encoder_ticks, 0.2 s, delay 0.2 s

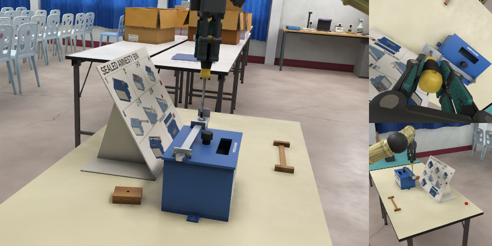R joints 117 28 75 98 -67 -85 -132, 724 -8 305, 1 0 -100, -31 95 0, 31. Torso joints 560. Camera 601 936 425, 16 -94 -30, -98 -19 7
3383,2365,2904,3166,1284,1078,551,31,560

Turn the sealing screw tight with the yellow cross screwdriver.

3388,2363,2888,3169,1287,1091,622,22,560
